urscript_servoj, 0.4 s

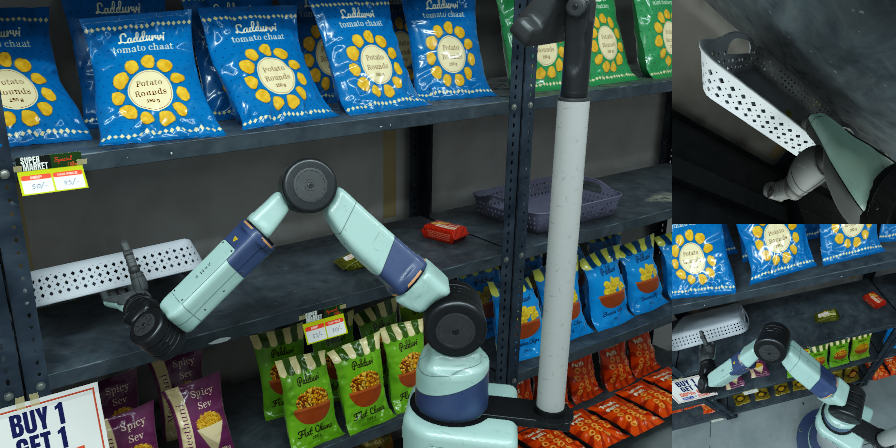R joints -8 47 23 86 -127 90 -51, 681 67 173, 49 -44 75, 56 -50 -66, 83, tips 15 1 124, 21 103 125, 4 94 125, -12 94 122, -28 105 102. Camera -73 1259 658, 24 -92 -30, -97 -24 -2
servoj([-0.1459, 0.8141, 0.4078, 1.5026, -2.2117, 1.5718, -0.8885])
rq_move(35)
set_thumb([0.015, 0.001, 0.124])
set_index([0.021, 0.103, 0.125])
set_middle([0.004, 0.094, 0.125])
set_ring([-0.012, 0.094, 0.122])
set_little([-0.028, 0.105, 0.102])

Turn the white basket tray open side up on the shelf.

servoj([-0.1454, 0.8131, 0.4087, 1.5022, -2.2111, 1.5718, -0.8888])
rq_move(68)
set_thumb([0.015, 0.010, 0.124])
set_index([0.021, 0.104, 0.125])
set_middle([0.004, 0.086, 0.125])
set_ring([-0.012, 0.086, 0.122])
set_little([-0.028, 0.104, 0.102])
